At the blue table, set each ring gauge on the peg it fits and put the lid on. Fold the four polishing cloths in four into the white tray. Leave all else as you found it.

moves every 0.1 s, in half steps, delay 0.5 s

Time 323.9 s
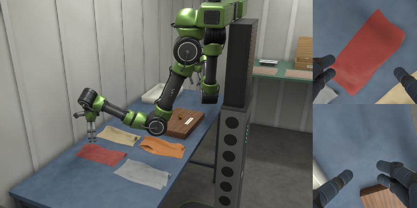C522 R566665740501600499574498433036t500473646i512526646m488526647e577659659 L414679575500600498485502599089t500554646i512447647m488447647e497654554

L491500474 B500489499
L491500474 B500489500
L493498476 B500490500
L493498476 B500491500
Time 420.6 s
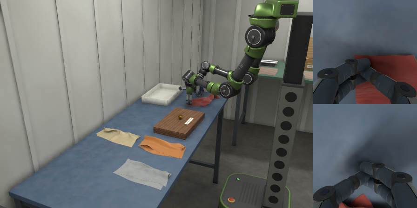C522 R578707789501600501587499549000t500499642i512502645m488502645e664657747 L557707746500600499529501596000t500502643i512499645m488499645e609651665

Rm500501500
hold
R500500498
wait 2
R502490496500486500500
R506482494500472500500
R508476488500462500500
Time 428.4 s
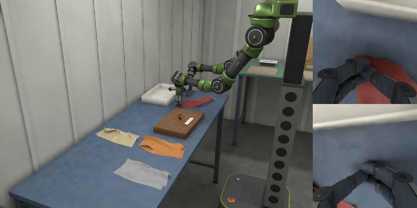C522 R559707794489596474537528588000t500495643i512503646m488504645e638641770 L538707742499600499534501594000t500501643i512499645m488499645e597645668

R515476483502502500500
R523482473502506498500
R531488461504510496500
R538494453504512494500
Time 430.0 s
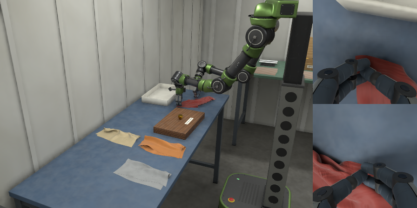C522 R573703776492598481552520583000t500495643i512503646m488504646e657655751 L538707742499600499534501594000t500501643i512499645m488499645e597645668

R502510498
hold
hold
Rt500507497i500495498m500494497
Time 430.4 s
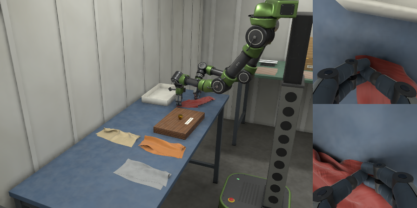C522 R573705774492598481552520583000t500495643i512503646m488504646e658656750 L538707742499600499534501594000t500501643i512499645m488499645e597645668

Rt500514493i500489495m500489495
Rt500517491i500487493m500486493
Rm500487493
hold
R498500504i500488494 L506502492
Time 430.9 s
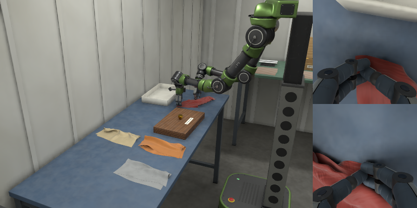C522 R573707774491598481552520583000t500495643i512502645m488503646e659656750 L538707742499600499534501594000t500501643i512499645m488499645e597645668

R492498512t500514493i500487494 L510502488500502500500
R489498520m500488494 L513502484
R489498524 L513502482500504500500
R489500524t500514492i500487493 L513502482
R491500522 L513502480500504500500
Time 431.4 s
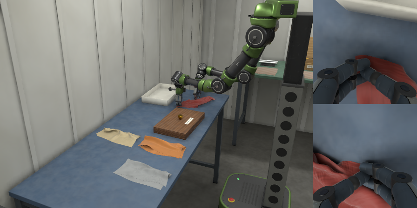C522 R573707774492598481552520583000t500499642i512501645m488502645e659656750 L538707742499600499534501594000t500501643i512499645m488499645e597645668

R489500522 L515502479
R489500522 L515502479498504498500
R489498522 L515502481
R489498522 L513502482500504500500
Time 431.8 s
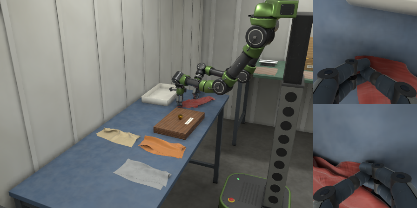C522 R572707777492598481551520583000t500499642i512500645m488502645e656655752 L539707740499600499535501594000t500501643i512499645m488499645e598646667

R493500516 L510502486500502500500
hold
hold
hold
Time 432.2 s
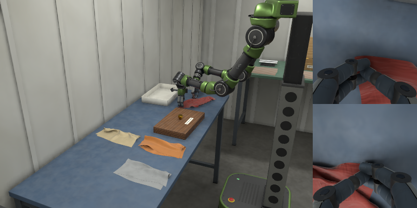C522 R570707781492598481552521583000t500499642i512500645m488502645e653653755 L542707737499600499537501593000t500501643i512499645m488499645e601648664

hold
hold
R504498496 L506502496
R516498491 L518502491
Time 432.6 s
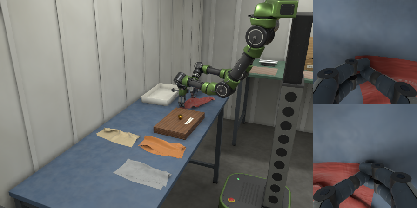C522 R568707784492598481552521583000t500499642i512500645m488502645e651652757 L543707735499600499538501592000t500501643i512499645m488499645e602649663

R531500485 L533502485
R543500480 L545502478
R547500478 L549502476
R547498478 L549502478
R545500478 L547502478
R545500478 L547502480
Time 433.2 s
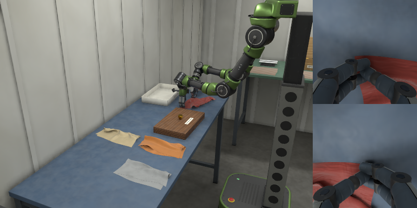C522 R569707784492598481552520583000t500499642i512500645m488502645e652652757 L544707735500600499538501592000t500501643i512499645m488499645e603649662

R545500478 L549502478
R545500478 L549502478
R545500478 L549502478
R545500478 L549502478
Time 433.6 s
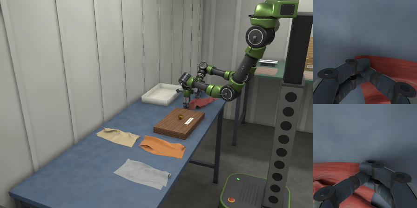C522 R577707780491598481552520583000t500499642i512500645m488502645e658655753 L552707731499600499538501593000t500501643i512499645m488499645e609653658

R545500478 L549502480
R545500478 L549502480
R543500480 L545502480
R532500487 L533502485
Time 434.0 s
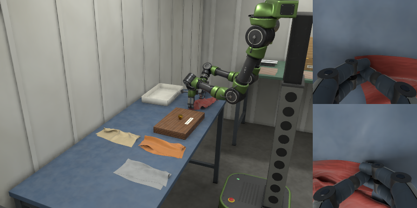C522 R585707777491598481552520583000t500499642i512500645m488502645e665657748 L560707728499600499538501592000t500501643i512499645m488499645e615656653

hold
L508502496
R500500498
hold
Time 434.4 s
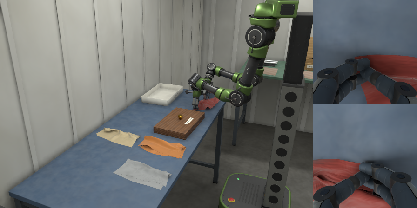C522 R592707773491598481552520583000t500499642i512500645m488502645e671659743 L568707725499600499538501592000t500501643i512499645m488499645e621658648

R504500498 L504502496
R514500492 L516502491
R528500487 L529502485
R537500483 L539502481
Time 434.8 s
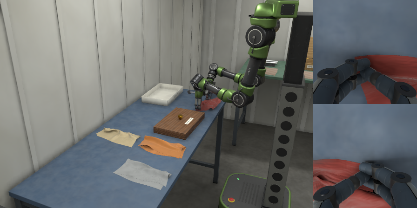C522 R595707772491598481552520583000t500499642i512500645m488502645e674659741 L571707724499600499538501592000t500501643i512499645m488499645e624658646

R541500481 L543502478
R541500481 L543502478
R541500481 L543502480
R541500483 L543502480
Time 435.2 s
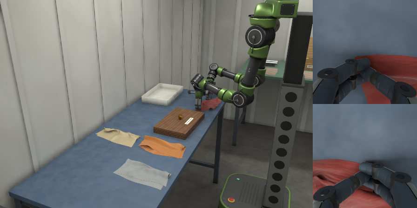C522 R596707772491598481552520583000t500499642i512500645m488502645e675659740 L572707723499600499538501592000t500501643i512499645m488499645e624658646

R541500483 L543502480
R541500483 L543502478
R541500481 L543502480
R539500481 L543502480
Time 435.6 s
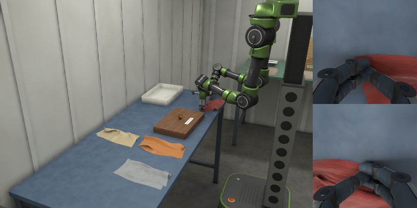C522 R603707768491598481551520583000t500499642i512500645m488502645e680660736 L579707720499600499538501592000t500501643i512499645m488499645e629659641

R537500483 L541502481
R528500487 L529502485
hold
hold
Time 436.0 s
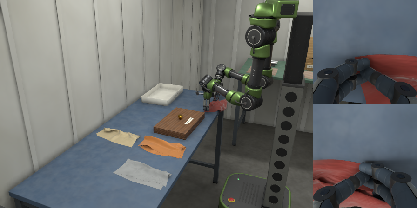C522 R610707766491598481552520583000t500499642i512500645m488502645e685660731 L586707717499600499538501592000t500501643i512499645m488500645e634660636

hold
hold
hold
hold
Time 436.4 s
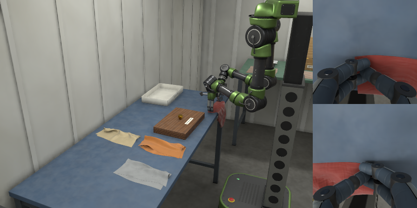C522 R616707763491598481552520583000t500499642i512500645m488502645e689659726 L592707714499600499538501592000t500501643i512499645m488500645e638660631

hold
hold
hold
hold
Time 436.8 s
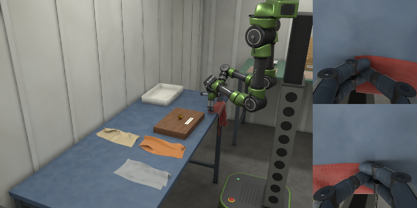C522 R616707763492598481552520583000t500499642i512500645m488502645e689659726 L592707714500600499538501592000t500501643i512499645m488499645e638660631

hold
hold
hold
hold
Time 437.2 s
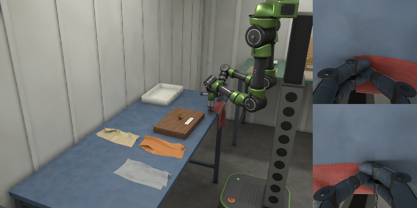C522 R616707763492598481552520583000t500499642i512500645m488502645e689659726 L592707714500600499538501592000t500501643i512499645m488499645e638660631

hold
hold
hold
hold
